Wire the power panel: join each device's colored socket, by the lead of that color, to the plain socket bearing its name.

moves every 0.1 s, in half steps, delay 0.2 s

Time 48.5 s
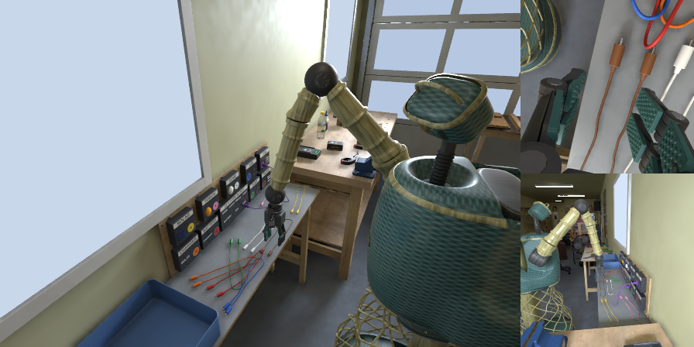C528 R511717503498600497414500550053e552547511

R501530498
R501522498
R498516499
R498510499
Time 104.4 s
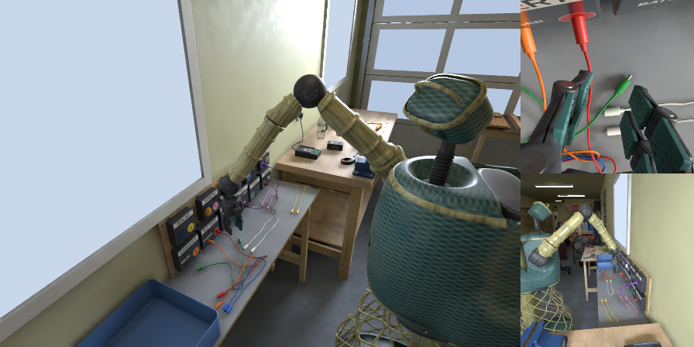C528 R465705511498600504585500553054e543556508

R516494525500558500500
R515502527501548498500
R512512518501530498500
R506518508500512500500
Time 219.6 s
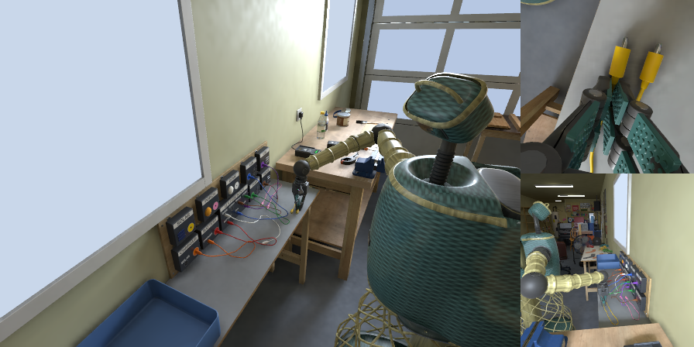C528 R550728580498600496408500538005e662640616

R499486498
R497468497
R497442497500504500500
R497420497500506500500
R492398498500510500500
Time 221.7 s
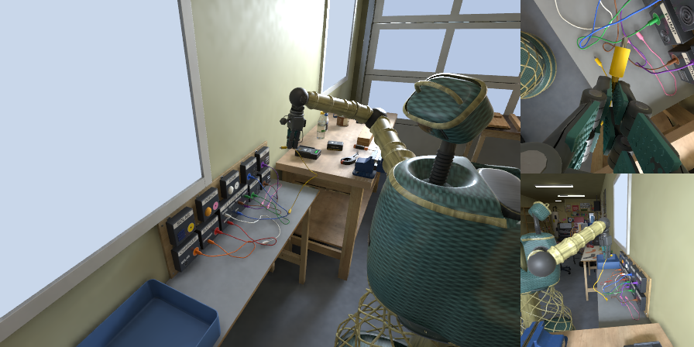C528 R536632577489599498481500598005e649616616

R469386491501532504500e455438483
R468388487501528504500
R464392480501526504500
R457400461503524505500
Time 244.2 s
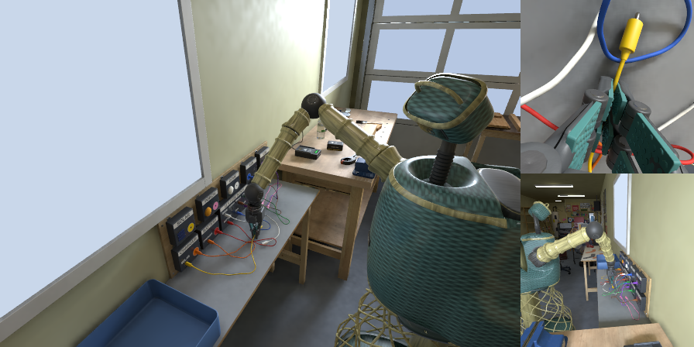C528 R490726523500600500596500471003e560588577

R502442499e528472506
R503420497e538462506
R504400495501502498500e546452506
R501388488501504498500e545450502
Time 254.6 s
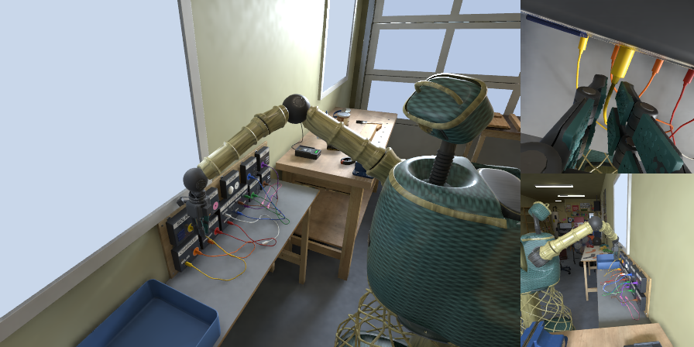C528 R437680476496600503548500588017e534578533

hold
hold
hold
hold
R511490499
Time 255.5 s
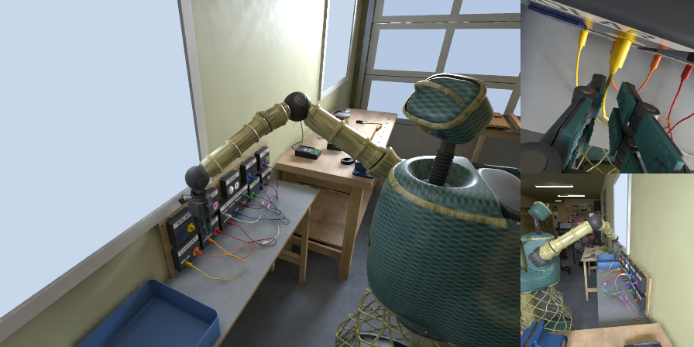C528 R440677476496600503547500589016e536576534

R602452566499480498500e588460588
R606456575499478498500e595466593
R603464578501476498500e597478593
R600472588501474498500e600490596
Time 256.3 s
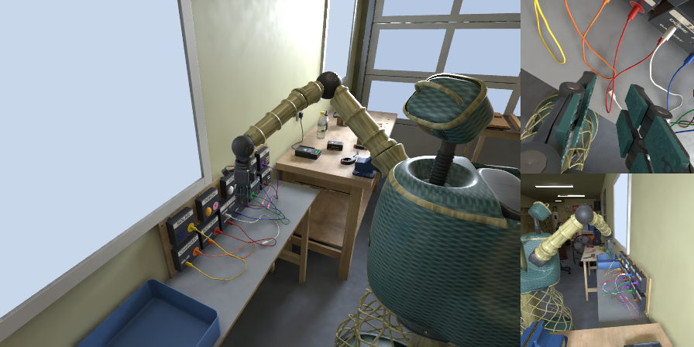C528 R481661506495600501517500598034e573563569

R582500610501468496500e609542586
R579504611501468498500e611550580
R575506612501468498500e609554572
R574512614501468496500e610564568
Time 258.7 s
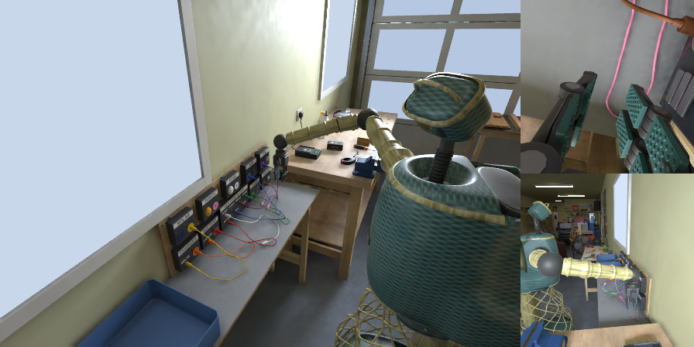C528 R526713635500600498413501549034e640618616

hold
hold
hold
R502520501500500500488
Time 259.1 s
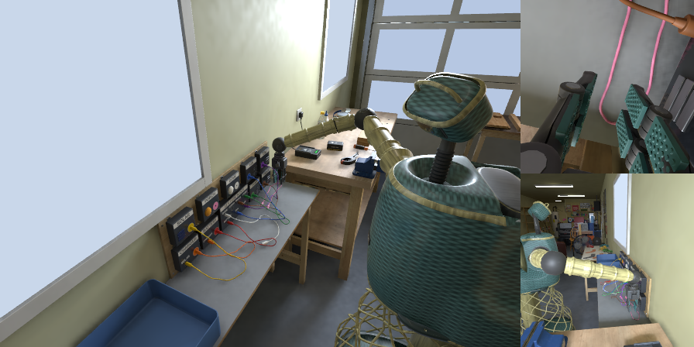C528 R525716635500600500413500549034e637617616

R501538502500502500500
R501544504
R501538502
R501528498e491512502
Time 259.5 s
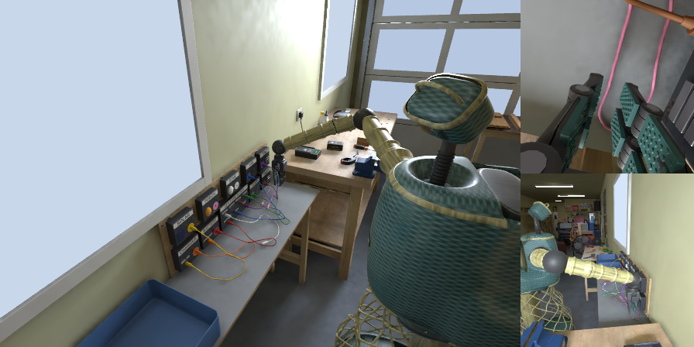C528 R525721635500600500413500549022e635618616

R499520496
R499512496
R499506496
R499506496
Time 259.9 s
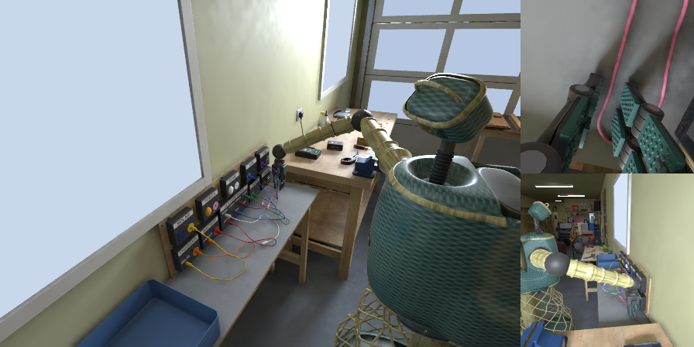C528 R525728636500600499413500549022e633620616

hold
R501506498498500499490
R501506498498500499478
hold
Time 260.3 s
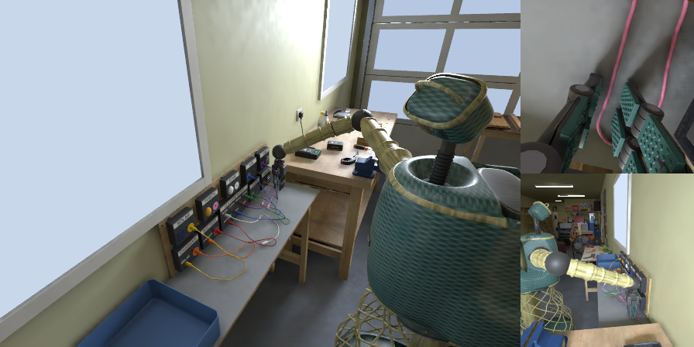C528 R525728635500600501413500549022e633620616

hold
R502502501
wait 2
R507500506
R513498514500498500500
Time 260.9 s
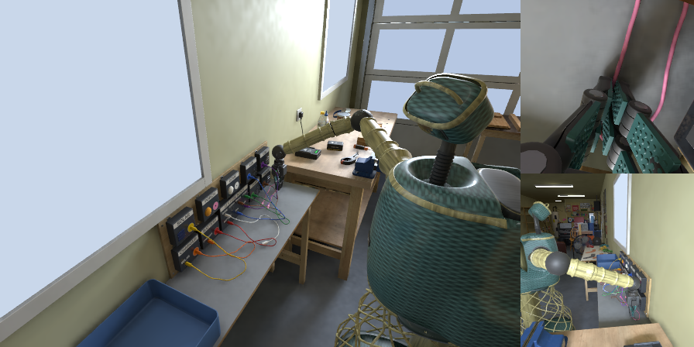C528 R525728635500600500413500549004e632620616

R524492527500496500500
R534482536500492500500
R545474539500490500500
R554470538500486500500
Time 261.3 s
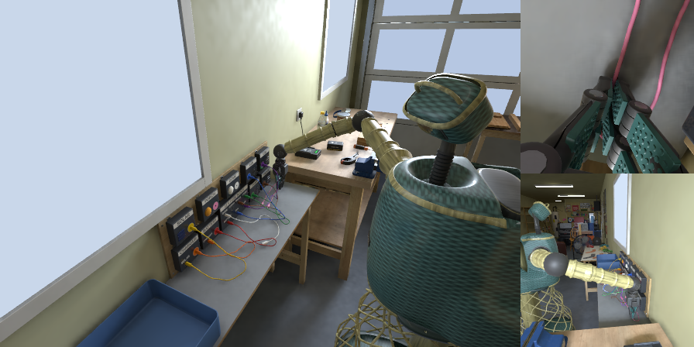C528 R528728638500600500412500548004e635621617

R560468529500484500500
R563464519500482500500
R564460509502480501500
R562454502504478501500
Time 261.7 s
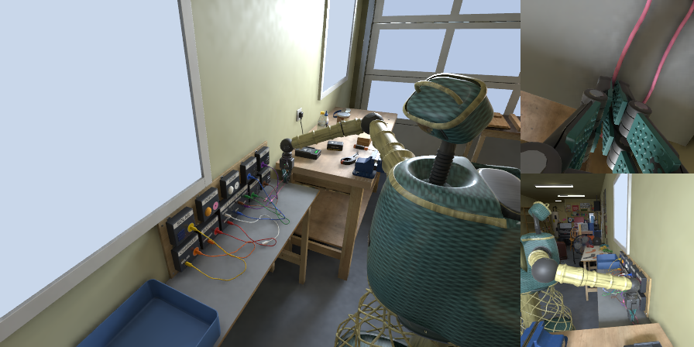C528 R539722646499600499408500539004e649626617

R558448493504476499500
R554446486504476499500
R549444480506476502500
R546438475505476504500e556574478
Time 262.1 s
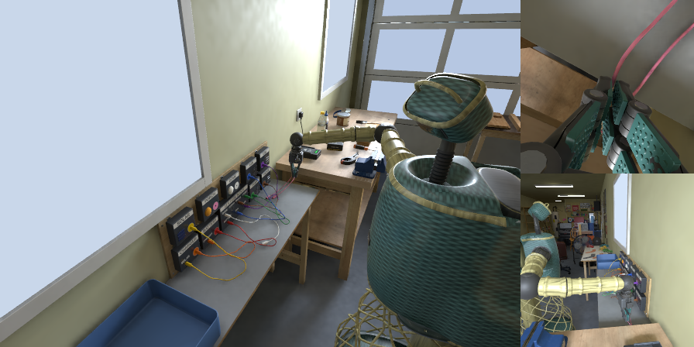C528 R552713648498600501403498524004e668641615

R541432472505474504500
R535430472508474502500
R526428472507474504500
R521424470507474506500
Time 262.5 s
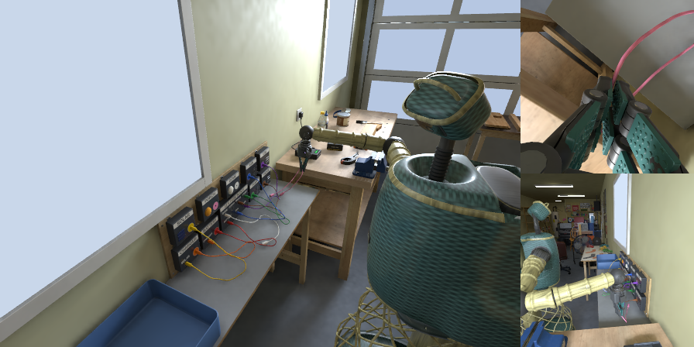C528 R563701645494600504400494506004e681657610

R516424473509474507500
R511424476509476507500
R506424477506476508500e516500494
R502424478504476509500
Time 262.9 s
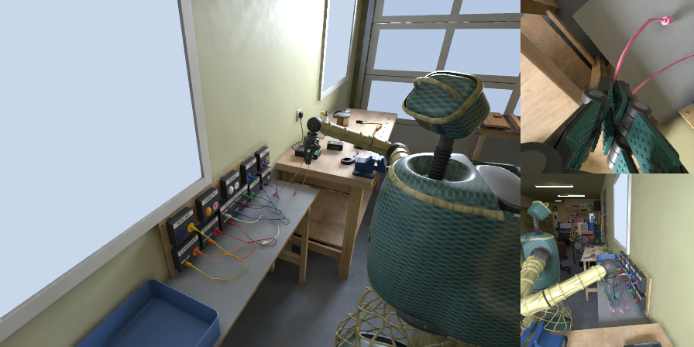C528 R568686641488599508401489487004e685664608

R500426477504476509500
R498426479504478509500
R494430478504482507500
R490432475504484507500
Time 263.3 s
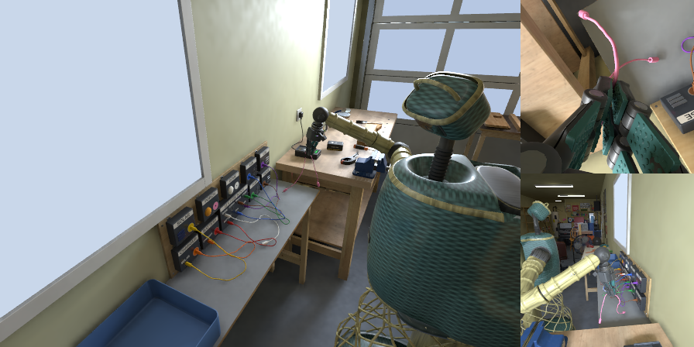C528 R569669636480598509406484469004e687663607

R487436472502486509500e497484503
R483438470500488508500e495478505
R481438470500490506500e490474508
R481440472500490506500
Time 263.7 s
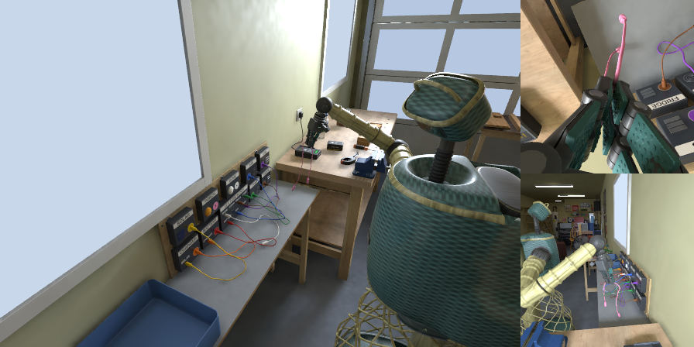C528 R567654630473596509412480457004e685659609

R482446474501492504500
R485452479501496504500
R489466487
R493482494
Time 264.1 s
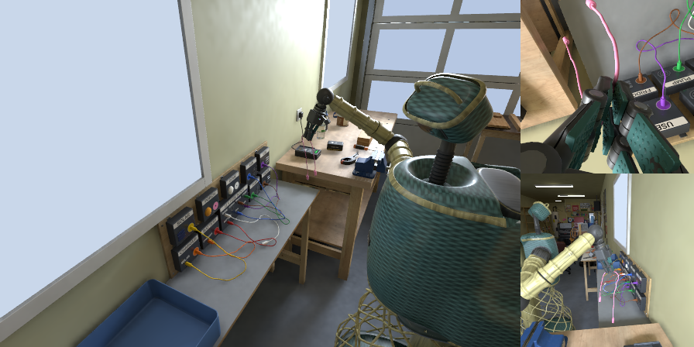C528 R563641623469595508416477451004e681652611

R498494499
R501496498500498500500
hold
hold
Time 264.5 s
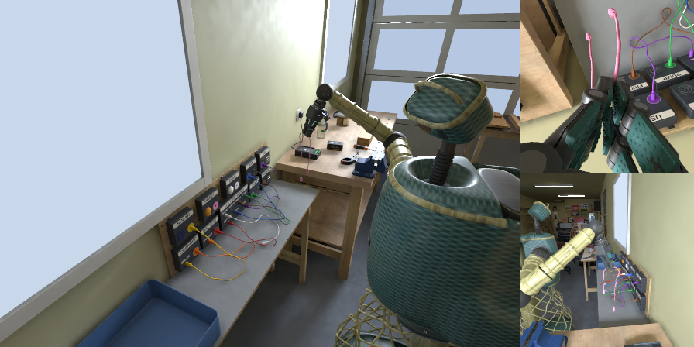C528 R562636622467594508417476450004e679649612

R498498493
hold
R498498493
R496496491
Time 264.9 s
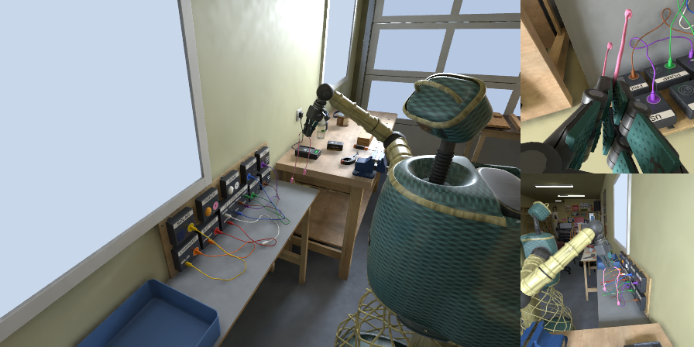C528 R562636622467594508417475449004e679649612

R496498491
R498498493
hold
hold
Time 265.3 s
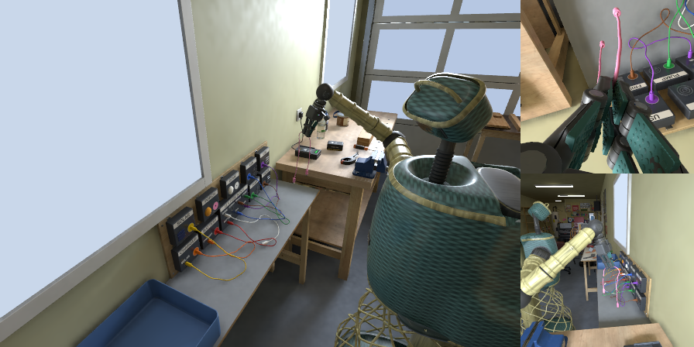C528 R561635621467594508417476449004e679648612

hold
hold
hold
hold
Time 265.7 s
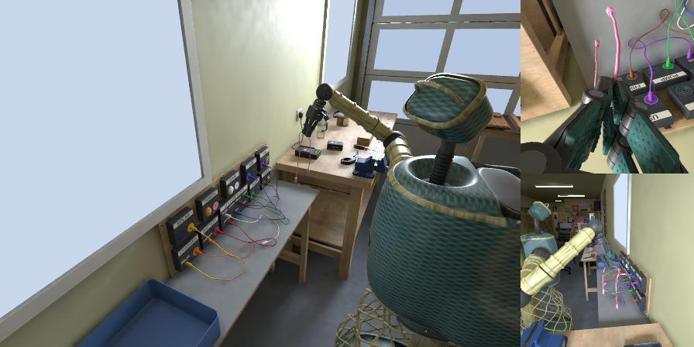C528 R561635620467594508417476449004e679649612

hold
hold
hold
hold
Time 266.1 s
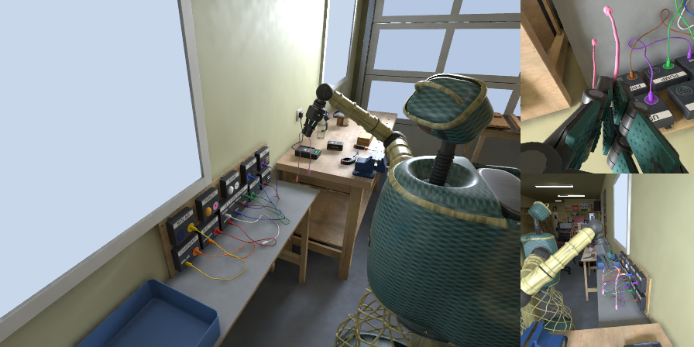C528 R561636620467594508417476449004e679649612

hold
hold
hold
hold
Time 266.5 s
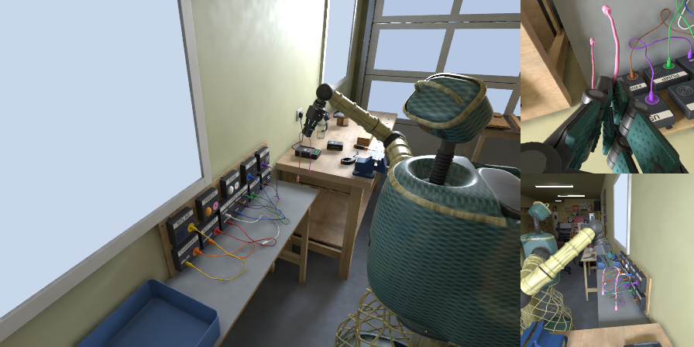C528 R561636621467594508417476449004e679649612

hold
hold
hold
hold
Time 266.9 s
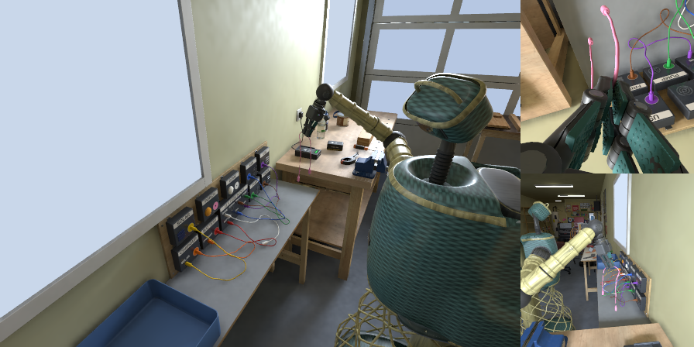C528 R561635621467594508417476449004e679649612

hold
hold
hold
hold
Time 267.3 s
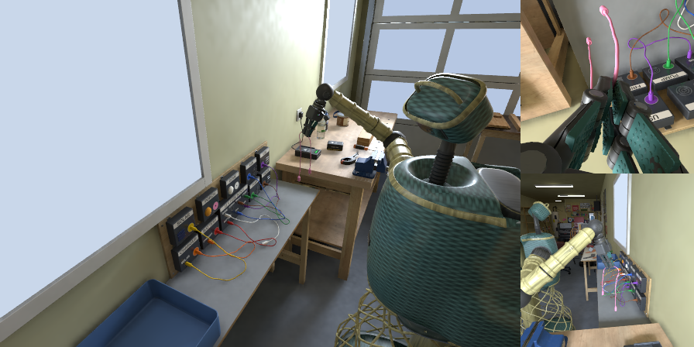C528 R561635620467594508417476449004e679649612

hold
hold
hold
hold
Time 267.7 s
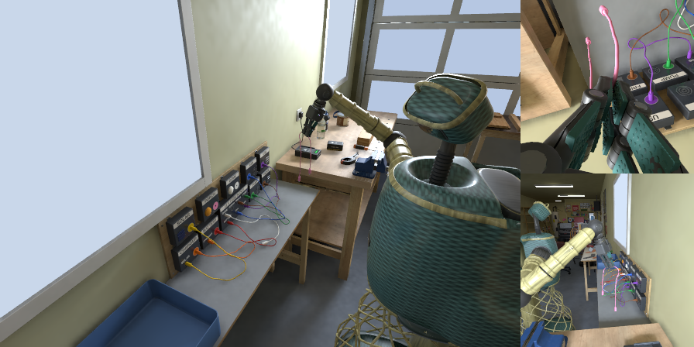C528 R561635620467594508417476449004e679649612

hold
hold
hold
hold
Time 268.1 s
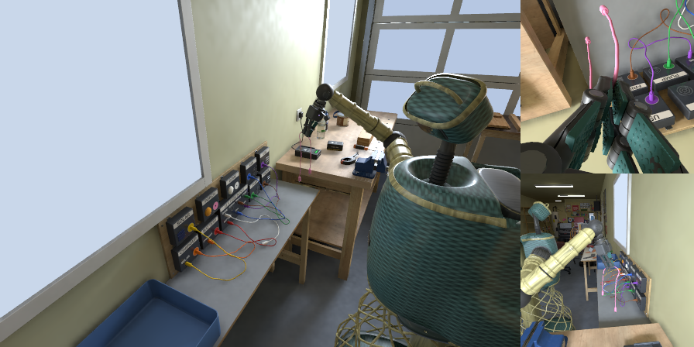C528 R561636621467594508417476449004e679649612

hold
R501500498
R501508498
R500520500499500498500
R499540502499500496500
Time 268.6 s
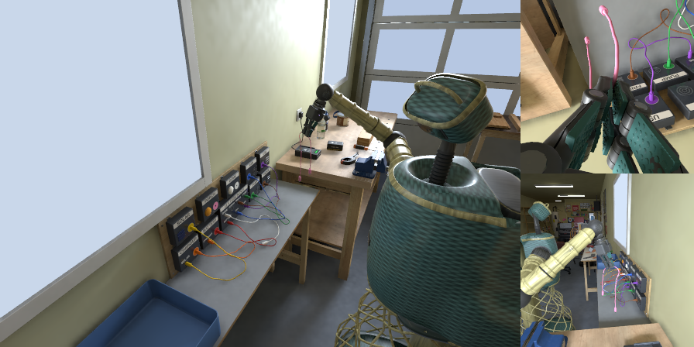C528 R561636621467594508417476449004e679649612

R499560502500498494500
R495576496498498491500
R491584487498498491500
R484582477498496491500
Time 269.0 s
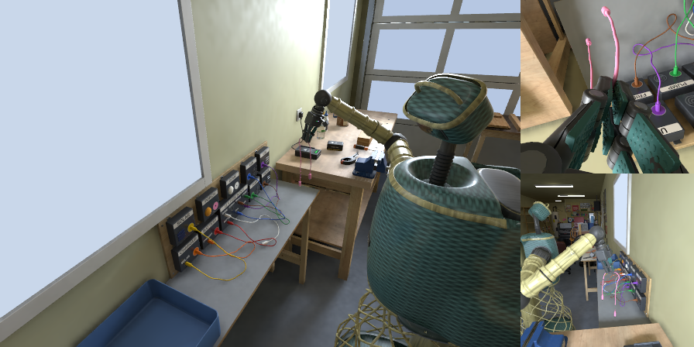C528 R561646621471595507417478449004e681652611

R479578465498496491500
R475572456496496491500
R472570451496496491500
R473570449498496491500
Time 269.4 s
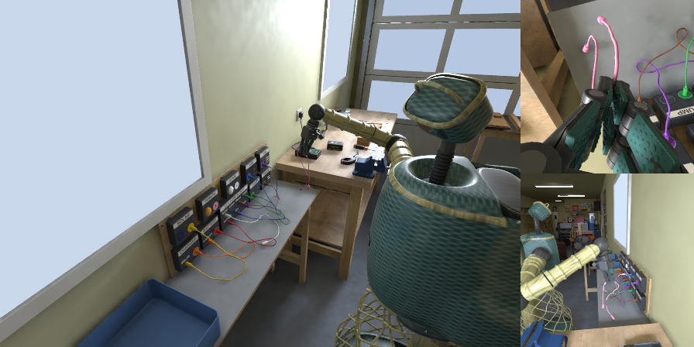C528 R557664616478597505417484447004e682653610

R473568449498496491500
R471568448498496491500
R472568451498496491500
R472570451498496491500
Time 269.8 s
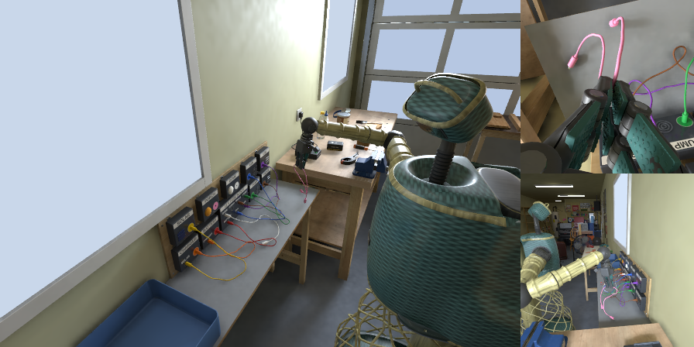C528 R551679606485599503417489445004e678648612

R472570451496496491500
R473568453496496491500
R473570453498496491500
R473570453498496493500
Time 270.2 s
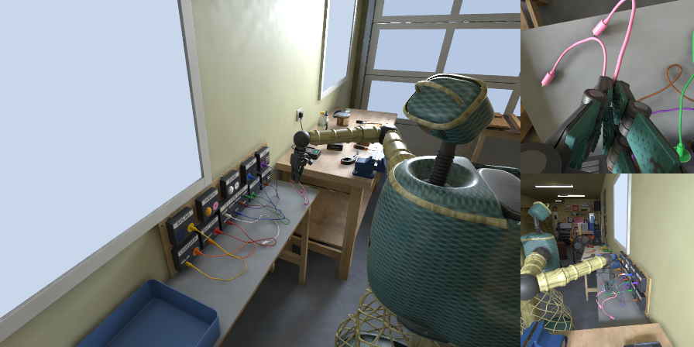C528 R545694595492600501418494443004e669641615

R473570453498496493500
R477572454500498494500
R480574459499498496500
R484570469
